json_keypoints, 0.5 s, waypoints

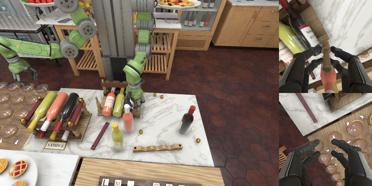R 264 -510 207, 0 0 -100, 91 -42 0, 31, tips 18 -23 146, 18 24 146, -18 23 147, -18 -23 146. L 365 172 157, 0 1 -100, 51 86 1, 21, tips 18 19 147, 18 -17 147, -18 -12 145, -18 12 146. Base. Camera 886 233 809, -69 -5 -73, -7 100 0
{"right": {"points": [263.7, -509.8, 326.8, 240.8, -498.9, 206.7, 286.9, -520.2, 206.8], "thumb": [18.3, -23.2, 146.3], "index": [18.4, 23.6, 146.5], "middle": [-18.4, 23.0, 146.7], "ring": [-18.4, -23.4, 146.2]}, "left": {"points": [364.7, 170.2, 276.8, 375.6, 189.0, 157.1, 354.9, 154.2, 156.6], "thumb": [18.4, 19.3, 147.1], "index": [18.4, -17.2, 146.6], "middle": [-18.4, -11.6, 145.5], "ring": [-18.4, 12.0, 145.8]}, "base": [0.0, 0.0, 0.000]}

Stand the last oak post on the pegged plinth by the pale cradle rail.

{"right": {"points": [264.4, -509.3, 327.1, 241.2, -499.0, 207.1, 287.4, -519.8, 207.1], "thumb": [18.3, -23.5, 145.8], "index": [18.4, 23.8, 146.4], "middle": [-18.4, 23.2, 146.8], "ring": [-18.4, -21.9, 146.0]}, "left": {"points": [362.4, 165.4, 256.1, 369.5, 176.8, 136.2, 356.5, 154.8, 136.0], "thumb": [18.4, 15.6, 145.8], "index": [18.4, -11.2, 144.6], "middle": [-18.4, -10.4, 145.5], "ring": [-18.4, 9.7, 144.9]}, "base": [-0.1, 0.3, 0.000]}
